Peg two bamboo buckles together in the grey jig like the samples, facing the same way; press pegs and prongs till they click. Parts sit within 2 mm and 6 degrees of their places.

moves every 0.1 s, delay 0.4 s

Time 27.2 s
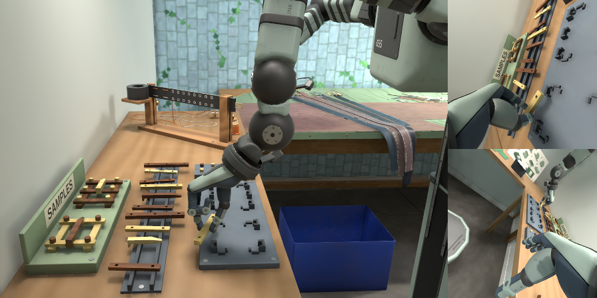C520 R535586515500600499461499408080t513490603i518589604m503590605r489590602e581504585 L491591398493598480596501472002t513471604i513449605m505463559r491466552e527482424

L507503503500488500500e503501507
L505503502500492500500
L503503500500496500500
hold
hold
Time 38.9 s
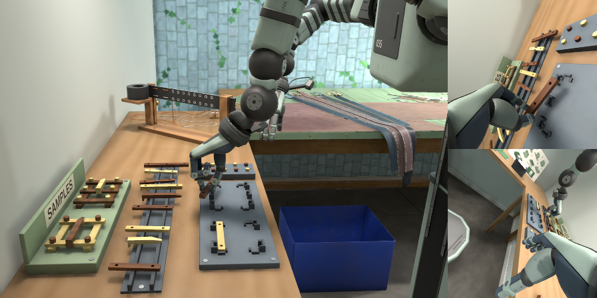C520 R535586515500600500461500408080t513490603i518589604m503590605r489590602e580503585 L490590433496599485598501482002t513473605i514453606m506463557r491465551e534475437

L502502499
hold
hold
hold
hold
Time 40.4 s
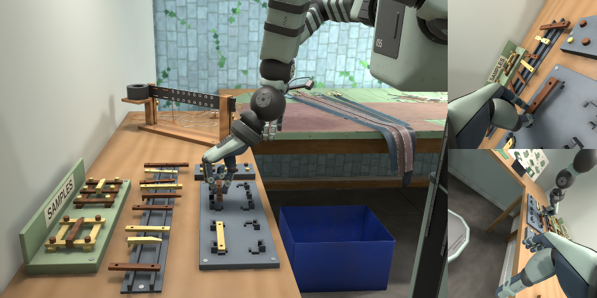C520 R535586515500600500461500408080t513490603i518589604m503590605r489590602e580503585 L496593436500599485600501507002t513473605i514453606m506463557r491465551e532479436

L499501498499500500500
L499503498
L500504499
L500505499
L501506499
L501507499
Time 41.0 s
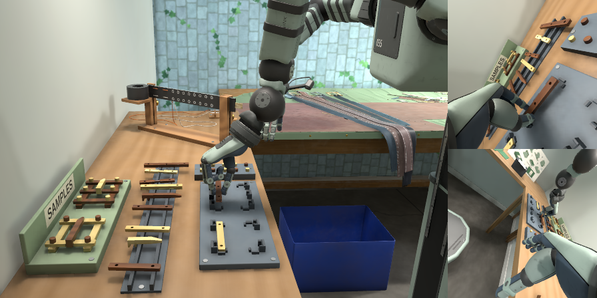C520 R535586514500600500461500408080t513490603i518589604m503590605r489590602e580503584 L495593435500599484600501507002t513473605i514453606m506463557r491465551e532479435

L501505499
L501503499
L501502499
hold
hold
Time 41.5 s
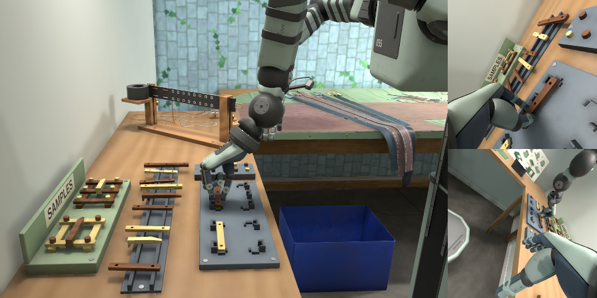C520 R535586514500600500461500408080t513490603i518589604m503590605r489590602e580503584 L495596435500599484600501507002t513473605i514453606m506463557r491465551e531482436

hold
Lt500494499i500506498
L501500499501500500500t500498500i500502500
L501500498502500500500t500501500i500499500
hold
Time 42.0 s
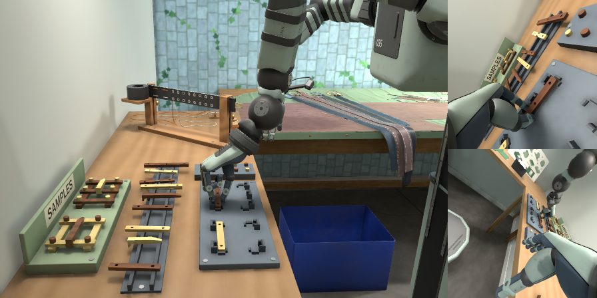C520 R535586515500600500461500408080t513490603i518589604m503590605r489590602e580503584 L495597435500599484600501507002t513473605i514453606m506463557r491465551e531483436

Li500499499
Lt500501500i500498500
Lt500503499i500495499
L502499499t500506499i499488498m500500502r500500501
L502498499t500509499i499484496m500500504r500501503
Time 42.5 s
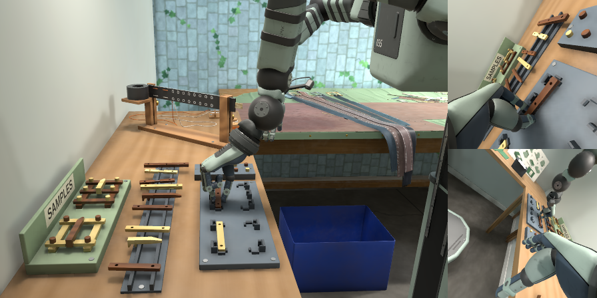C520 R535586514500600500461500408080t513490603i518589604m503590605r489590602e580503584 L494597435500599486600501507004t512475605i514453606m506463557r491465551e530483435

L500494499t500505500i499489498m500500502r500501504
L500490500t500501500i499497500m500500503
L500488500500501500500t500498500i499502502
L499488500500504500500m500500502r500500501
L496491502500509500500t500498500
L492494503500513501500
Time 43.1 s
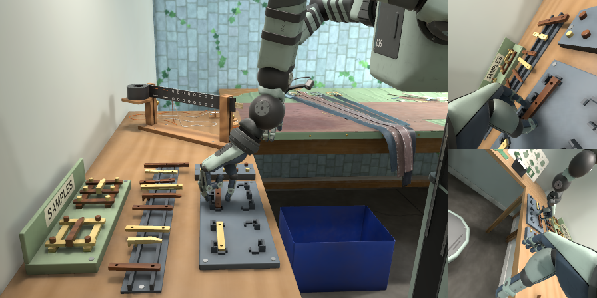C520 R535586514500600500461500408080t513490603i518589604m503590605r489590602e580503584 L495596435500599486600501507019t512483604i513439604m506463560r491466553e531482435

L490498504500516501500
L489499505500518501500m500500501
L489499505499519501500
L490499505499519501500
L490500505499519500500
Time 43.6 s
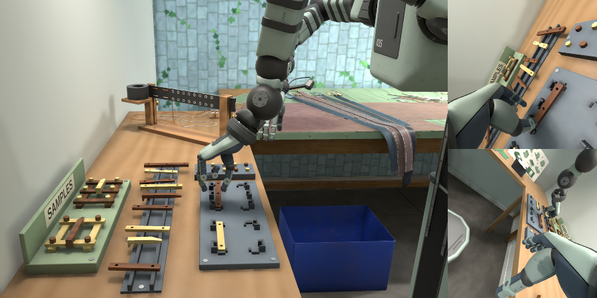C520 R535586514500600500461500408080t513490603i518589604m503590605r489590602e580503584 L493591436498599485600501496015t512480604i512441606m506463562r491466555e531477433

L489500505500519500500
L489500505500519501500
L489499504499519501500
L490500505499519501500
L489499505500518501500
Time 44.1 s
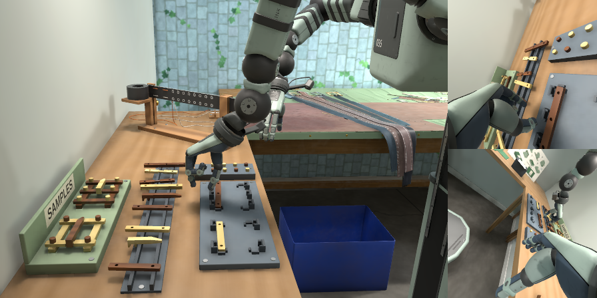C520 R535586514500600500461500408080t513490603i518589604m503590605r489590602e580503585 L486591440492599485593502462015t512480604i512441606m506464562r491466555e530477428

L489499504500518501500
L489500504499519500500
L489500505499519500500
L489500505500519501500
L489499504500518501500
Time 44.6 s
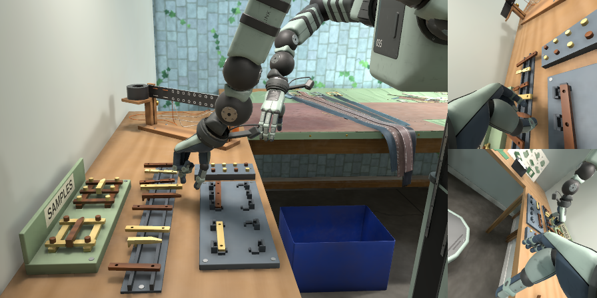C520 R535586514500600500461500408080t513490603i518589604m503590605r489590602e580503585 L480591443486598488574502433015t512480604i512441606m506464562r491466555e528479424

L490499504500518501500
L489499505499518501500
L489500505499519501500
L489500504500518501500
L490501503500516500500
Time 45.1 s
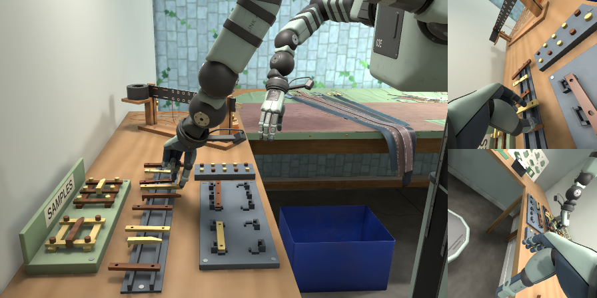C520 R535586514500600500461500408080t513490603i518589604m503590605r489590602e580503585 L473591446482598492546501411015t512480604i512441606m506464562r491466555e525485420

L492502503500513500500
L495502502500510501500
L498502501500506501500
L499501500500503500500
L500501500500501500500
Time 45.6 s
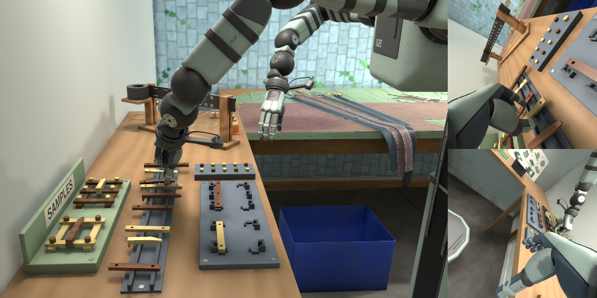C520 R535586514500600500461500408080t513490603i518589604m503590605r489590602e580503585 L467591449479598497515500401015t512480604i512441606m506464562r491466555e523495417

L501500499
hold
hold
hold
hold
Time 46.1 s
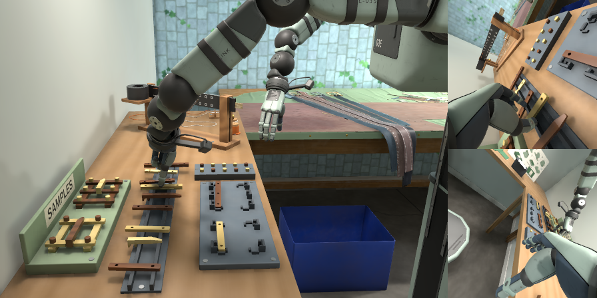C520 R535586514500600500461500408080t513490603i518589604m503590605r489590602e580503585 L465593450479598499504499400015t512480604i512441606m506464562r491466555e522500415

hold
L501498499
L501497499
L502495499
L503495499500498500500
L506496499500494500500
L510498499501489500500
L512498498501486500500
L513498498500484500500
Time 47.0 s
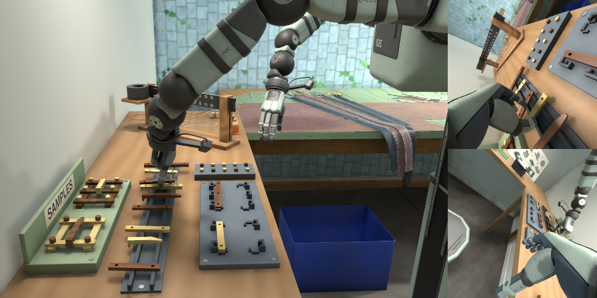C520 R535586514500600500461500408080t513490603i518589604m503590605r489590602e580503585 L465592450479598499504499400015t512480604i512441606m506464562r491466555e522499416

L514499498500482499500
L514499498501482499500
L514499498501482500500
L514500498500482500500
L514500498500482500500
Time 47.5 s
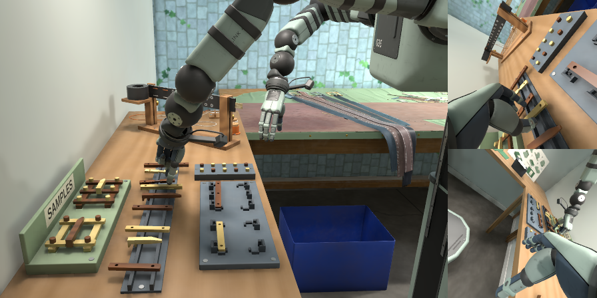C520 R535586514500600500461500408080t513490603i518589604m503590605r489590602e580503585 L469591450479598495524500403015t512480604i512441606m506464562r491466555e524490419

L513499498501483500500
L513499497501483500500
L513499498500482499500
L514499498500482499500
L514499498501482500500
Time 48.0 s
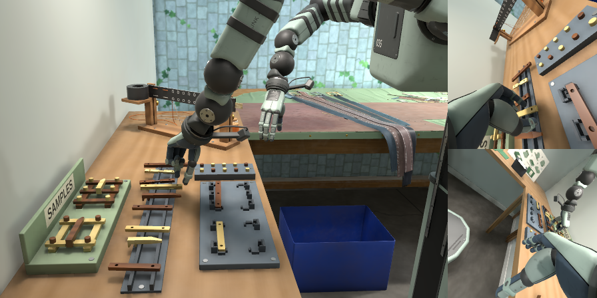C520 R535586514500600500461500408080t513490603i518589604m503590605r489590602e580503585 L476591449482598490555501417015t512480604i512441606m506464562r491466555e527482424

L513499498501482500500
L513499498500482500500
L513500497500482500500
L513500497501482500500
L513499498501482500500
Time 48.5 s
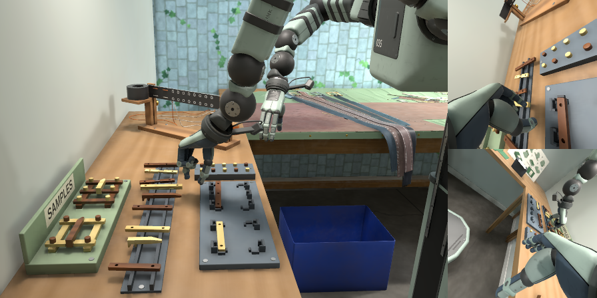C520 R535586514500600500461500408080t513490603i518589604m503590605r489590602e580503585 L483591448487598486579502439015t512480604i512441606m506464562r491466555e530478429

L513499498501482499500
L513500497500483499500
L512501497500483500500e502505508
L511502498501485500500
L509502498501488500500
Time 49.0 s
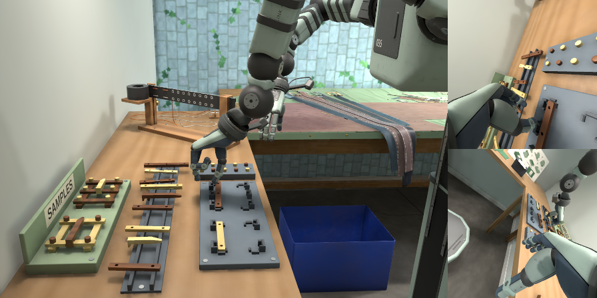C520 R535586514500600500461500408080t513490603i518589604m503590605r489590602e580503585 L489591447492598484595502469015t512480604i512441606m506464562r491466555e532477435

L506502498500492500500e499506503
L504502499500496500500
L502502499500498500500
hold
hold
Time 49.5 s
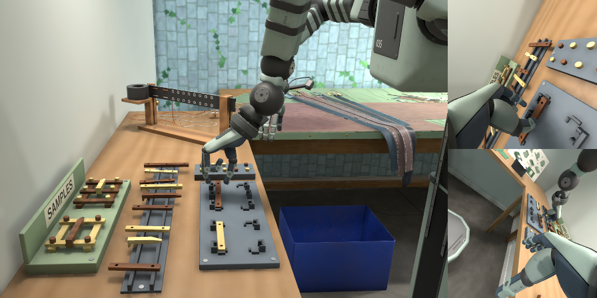C520 R535586515500600500461500408080t513490603i518589604m503590605r489590602e580503585 L495592446498599484600502496015t512480604i512441606m506464562r491466555e534479439

L501499499
hold
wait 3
L501502499t500497500i500504500
L500507498t500496500i500506500
L500509498t500496500i500506500
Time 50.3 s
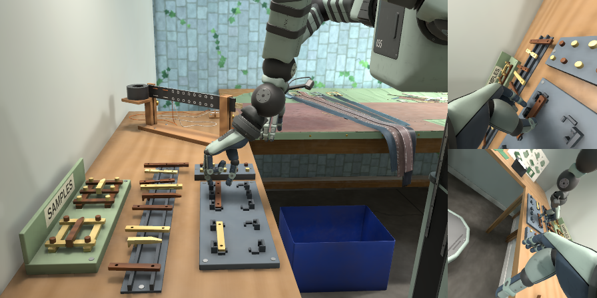C520 R535586514500600500461500408080t513490603i518589604m503590605r489590602e580503585 L496593446498599484600502501015t512480604i512441606m506464562r491466555e533480440

L500508499t500496500i501506500
L501505499t500496500i501506500
Lt500496500i501506500
Lt500496500i501506500
Lt500499500i500502499
Lt500496499i501506498m500500499r500500499
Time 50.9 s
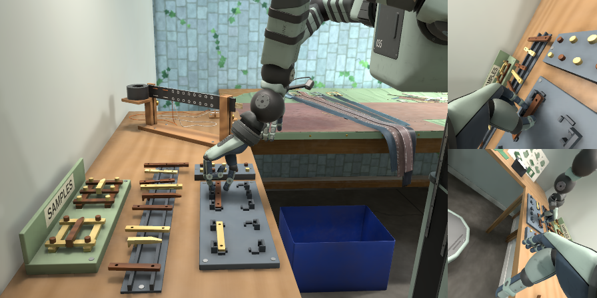C520 R535586514500600500461500408080t513490603i518589604m503590605r489590602e580503585 L495596446498599484600502501007t513476604i513447606m506464562r491466555e532483440

Li501506497m500500497r500500497
L501497499t500494499i501508498
L501492499i501507498m500500497
L501487500499499500500m500500497r500500498
L501485500
